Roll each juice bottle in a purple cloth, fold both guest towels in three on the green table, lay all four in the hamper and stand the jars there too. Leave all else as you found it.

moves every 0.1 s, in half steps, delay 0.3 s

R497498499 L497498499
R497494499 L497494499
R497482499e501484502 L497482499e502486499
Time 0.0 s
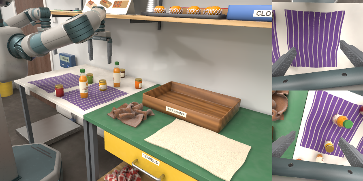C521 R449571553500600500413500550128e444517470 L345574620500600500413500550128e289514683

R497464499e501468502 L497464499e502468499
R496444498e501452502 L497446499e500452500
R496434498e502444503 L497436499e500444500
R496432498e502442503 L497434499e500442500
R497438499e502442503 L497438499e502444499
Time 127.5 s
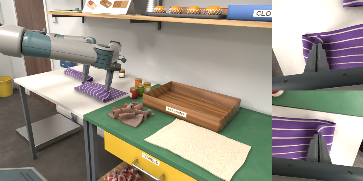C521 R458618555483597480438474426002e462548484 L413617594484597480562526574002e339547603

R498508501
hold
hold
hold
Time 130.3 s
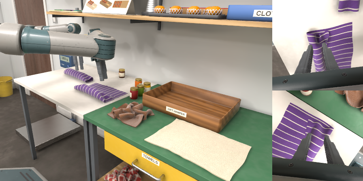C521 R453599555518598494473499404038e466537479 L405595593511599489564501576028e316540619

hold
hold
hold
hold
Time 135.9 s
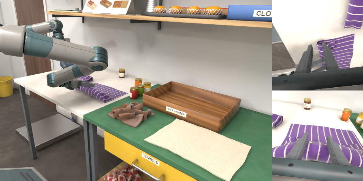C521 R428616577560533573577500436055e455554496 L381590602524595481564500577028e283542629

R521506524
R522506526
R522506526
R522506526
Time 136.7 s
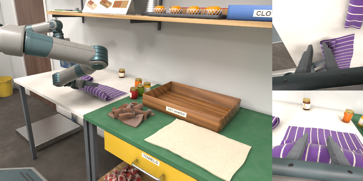C521 R433617584560534573577500436055e455553496 L381590602524595481564500577028e283542629

R524506528e496490512
R522506526
R522506526
R521506524
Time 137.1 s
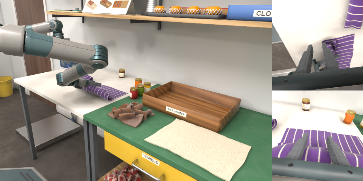C521 R437618589560534573577500436055e455552497 L381590602524595481564500577028e283542629

R517506518
hold
hold
hold
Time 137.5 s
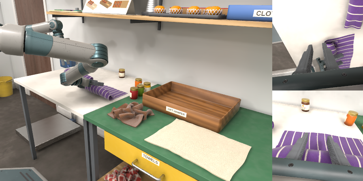C521 R441619593560534573577500436055e455550498 L381590602524595481564500577028e283542629

hold
R507504507
R515506519
R522508526
R525510529
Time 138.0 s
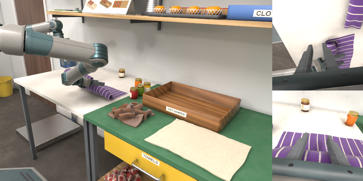C521 R442619594560534573577500436055e455550498 L381590602524595481564500577028e283542629

R525510529
R525510529
R525508529
R525508529
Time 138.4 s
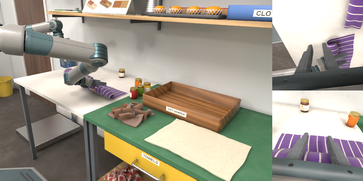C521 R445620598560534573577501436055e455550499 L381590602524595481564500577028e283542629

R525508529
R525508529
R525508529e490502517
R524508528e490500517
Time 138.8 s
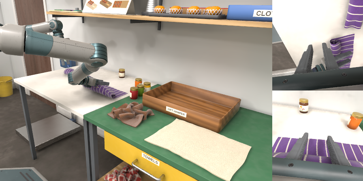C521 R449621603560534573577501436055e454550500 L381590602524595481564500577028e283542629

R518506519
hold
hold
hold
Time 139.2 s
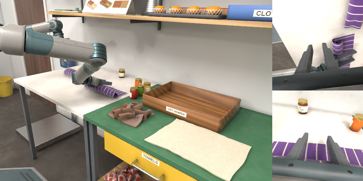C521 R454622608560534573577501436055e453550503 L381590602524595481564500577028e283542629

R499500498
hold
R499498498
R500492500
R502482503
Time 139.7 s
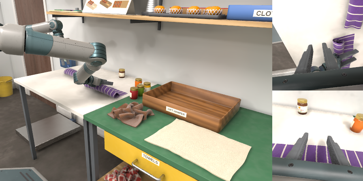C521 R454623609559535573577501436055e452550503 L381590602524595481564500577028e283542629

R505474504
R504470502
R486470483
R466470460
R451470442
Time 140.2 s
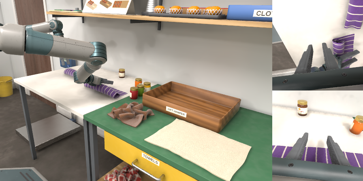C521 R455620610560534573577500436055e453548503 L381590602524595481564500577028e283542629

R447468432e514488481
R446468431
R446470435
R461478454
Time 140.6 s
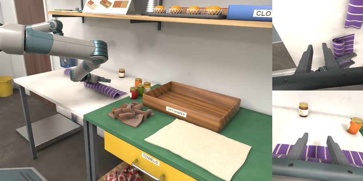C521 R450616604560534573577500437055e455547501 L381590602524595481564500577028e283542629

R479486473
hold
hold
hold
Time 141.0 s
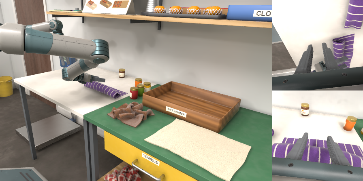C521 R442612595560534573577500437055e456545498 L381590602524595481564500577028e283542629

R498508497
R495516496
R495518496
R497514495
R497510495
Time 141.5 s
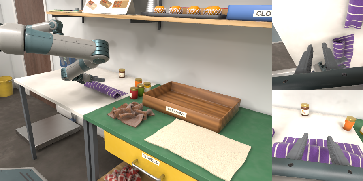C521 R442612594560534573577500436055e457545498 L381590602524595481564500577028e283542629

R497508495
hold
hold
hold
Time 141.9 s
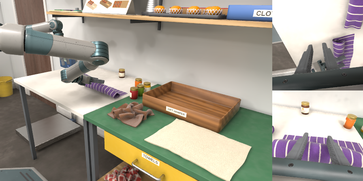C521 R441615593560534573577500436055e456548498 L381590602524595481564500577028e283542629

R503502501
R506502505
R512504514
R517506522
R524506528
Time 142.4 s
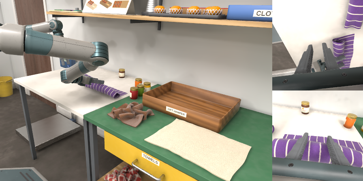C521 R441615593560534573577500436055e456548498 L381590602524595481564500577028e283542629

R526508531e495494513
R526508531
R526508531
R526508531
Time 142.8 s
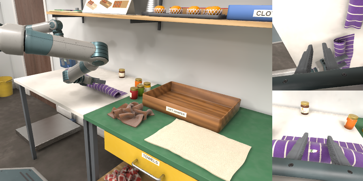C521 R444616597560534573577500436055e455548499 L381590602524595481564500577028e283542629

R526508531
R526508531
R526508531
R526508531
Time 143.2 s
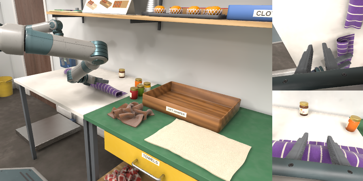C521 R449617603560534573577500436055e454547501 L381590602524595481564500577028e283542629

R526508531
R526510531
R526510531
R526510531
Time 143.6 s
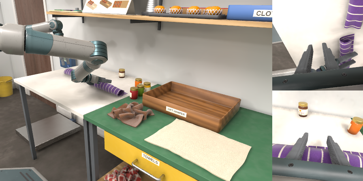C521 R453618607560534573577500436055e454547502 L381590602524595481564500577028e283542629

R526510531e486504522
R526510531
R526510531
R526510531
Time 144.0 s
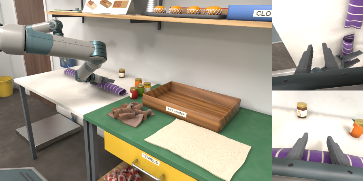C521 R457619613560534573577500436055e452548504 L381590602524595481564500577028e283542629

R526510531
R526510531
R526508531
R526508531
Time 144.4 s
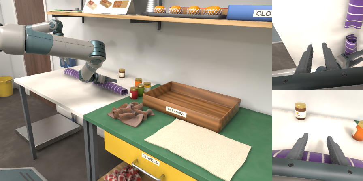C521 R462621619560534573577501436055e450548507 L381590602524595481564500577028e283542629

R525508529
R518506519
hold
hold
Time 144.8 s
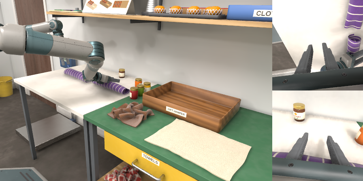C521 R466622624560534573577500436055e448550510 L381590602524595481564500577028e283542629

hold
R499500498
hold
R499498498
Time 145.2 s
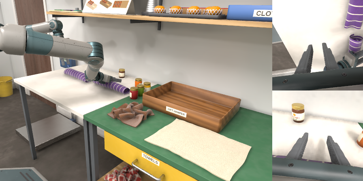C521 R468623626560534573577500436055e447550511 L381590602524595481564500577028e283542629

R501490502
R502480503
R506472505
R504464502500500500497
R487456477493500504500
R465450449486502512496e530430477
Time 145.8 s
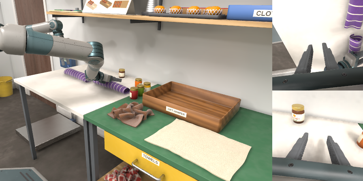C521 R468621627560534573577500436055e448549511 L381590602524595481564500577028e283542629

R449444426480502516500e536414471
R441442417477504520496e534410468
R438442412476504521500e531408464
R436442410476504521496
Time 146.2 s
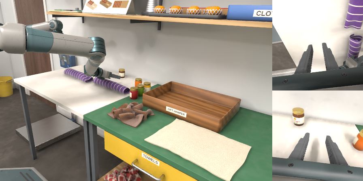C521 R466615623559539571577500436048e450543509 L381590602524595481564500577028e283542629

R436442410475502520500
R442444414476502519500
R454458437481502515500
hold
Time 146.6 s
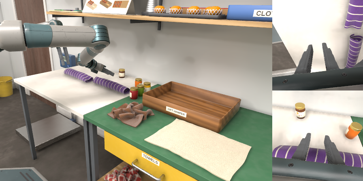C521 R456606609555554564576501435040e456529503 L381590602524595481564500577028e283542629

hold
R496498493
hold
hold
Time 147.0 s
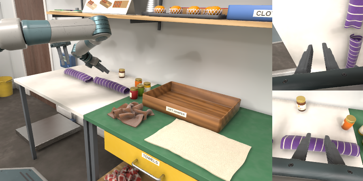C521 R450600600551563558575500434040e458519498 L381590601524595481564500577028e283542629

R502488482497500502506 L509490496507512500507
R506480467493500504513 L519484496516522502515
R512472453491498508500 L528478495523532501500
R513472448488498511506 L531476496526534502507
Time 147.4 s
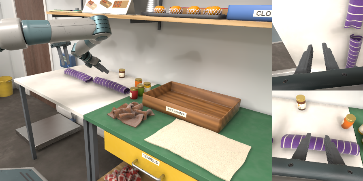C521 R450600600551564558575500434040e458518498 L381590602523595481564500576028e283542629

R512470446488498511500 L532476497526536502500
R510470447488500511506 L532476497527536504507
R513468448488500511500 L533474499527536504500
R513470448488500511506 L533474499527536504507
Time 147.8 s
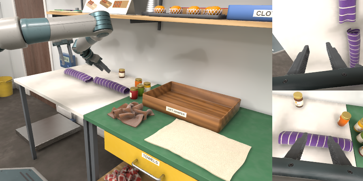C521 R452595592547570554576500435059e461512490 L386587601520597489578491562050e292537628

R513468448488498511500 L533474499527536501500
R510470447488498511507e507460454 L533474499527536501507
R510468447487498509500 L533474499527536501500
R510468447487498509506 L532474497526536502507
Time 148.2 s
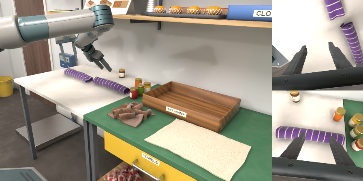C521 R454591585543575550576500435071e463507484 L391583601516599499588486546064e299533627

R510470447487500509500 L533474499526536502500
R510470447488500511506 L535474498526536502507
R510468447488500511500 L533474499528536503500
R510468447488498511507 L535474498528536503508
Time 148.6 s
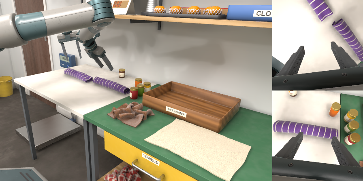C521 R456586575538581544577500436084e465500474 L397579601517598511596481522078e308527624

R510468447488498511500 L533472499527536501500
R510468447487498509506 L535474498526536502507
R508468448487500509500 L535474498526536502500
R508468448487500509506 L535472498526536502507
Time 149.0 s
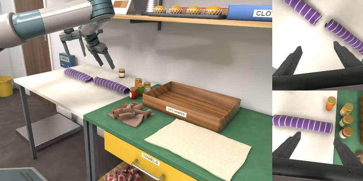C521 R458582568533585540577500436097e465497468 L403576601518596521598481502093e313523622

R510468447488500511500 L533472499526536502500
R510468447488498511506 L535472498527536501507
R510468447488498511500 L535472498527536501500e525468483
R508466448487498509507 L535472498526536502507
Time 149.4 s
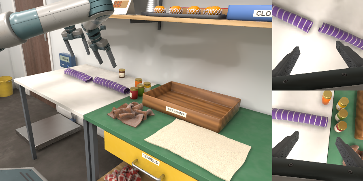C521 R460576558528590533577500437109e466493458 L409571601522592531596485477107e319517619

R508466448487500509500 L537470497526536502500
R508466448487500509506e496486469 L535472498526536502507
R508468448488500511500e496488469 L537472497527536501500
R510470450488500511500 L534472496526534502500
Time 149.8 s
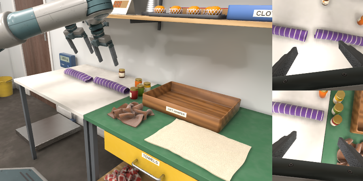C521 R462571550522594527578500437122e465491450 L416567601528587539589491456121e323512616

R505476465 L525480498518524502500
R503486479493498504500
L503494501
hold
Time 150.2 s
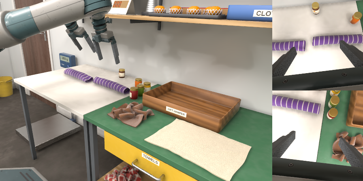C521 R464567543518596522578500437128e465490446 L421563600534583545581499441128e325509615

hold
hold
hold
hold
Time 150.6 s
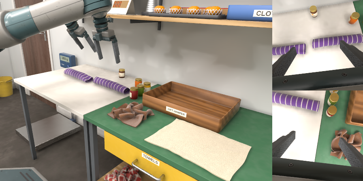C521 R464566541516597520579500438128e465490444 L422563601535581546578501438128e325508614

R496498501
L496498501
hold
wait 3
B500496500
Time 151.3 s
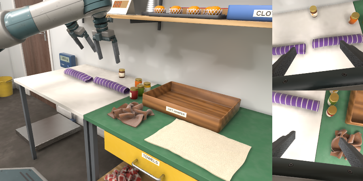C521 R464566541516597520579500438128e465490444 L422562601536581546578501438128e325508614

B500489500
B500481500
B500473500
L501498494 B500465500
B501458500
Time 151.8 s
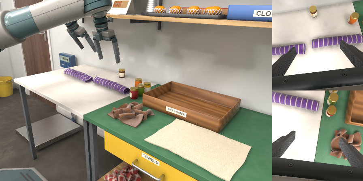C521 R465566541516597520579499438128e466490443 L423562600536581546579500438128e327508613

B501453500
B501448501
B501443501
B501439500
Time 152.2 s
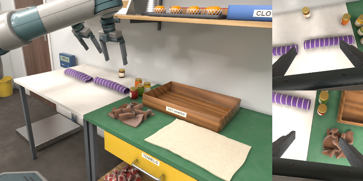C521 R479566530516597520579500438128e482490431 L437562589536581546578500438128e343508600

B500436500
B500434500
B501433500
B501433501
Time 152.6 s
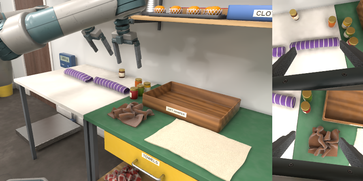C521 R496566516516597520579500438128e497490419 L454562576536581546579501438128e358508589

B501433501
B501435500
B501439500
B500442500
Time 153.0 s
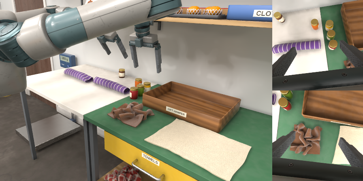C521 R523566496516597520579500438128e526490397 L480562555535581546579501438128e386508566

L494498502 B500446500
B500452501
B501459500
B501465500
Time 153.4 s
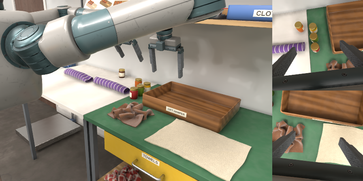C521 R541567482516597520579500438128e542490385 L499563541535581546579501438128e402508554

B500472500
B500479501
B500487500
hold
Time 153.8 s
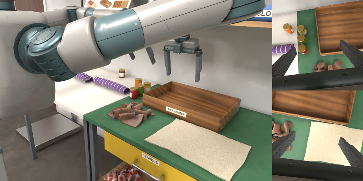C521 R557566469516597520579500439128e559489372 L515563528535581546579501438128e419508541

hold
hold
R492502496499514503497 L498502494495500503497
R489506488499530506494 L504506485490500507494
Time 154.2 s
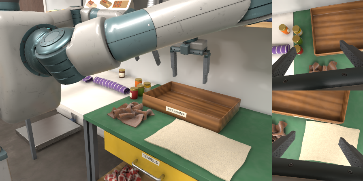C521 R561566466516597520579500438128e562489370 L519562525535581546579501438128e421508538

R484508487500540507500 L506508481488500511500
R479508487500544507497 L505508482488500511497
R478508489498546508500 L502508484485500510500
R477508487498546508496e496490519 L502508484485500510497
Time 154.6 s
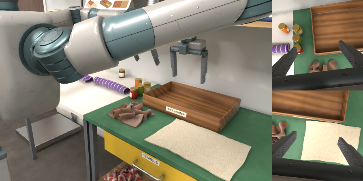C521 R560567466516597519575501434122e562490370 L518563525534583544579500439122e422508538

R477508487498546508500 L502510484485500510500
R478508489498546508497 L503510483485500510496
R478508489498546508500 L504510481486502512500
R478508489498546508497 L503508483486500512497
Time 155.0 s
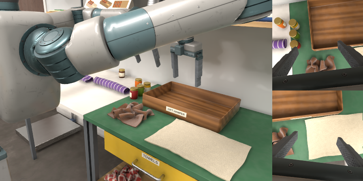C521 R557569464516598514553504415115e561488372 L519565522528589537579500439116e425509536

R477508487498546508500 L503508483486500512500
R477508487498546508497 L503508483485500510497
R477508487498546508500e497494514 L502510482485500510500
R478508489498546508497 L502510482485500510497
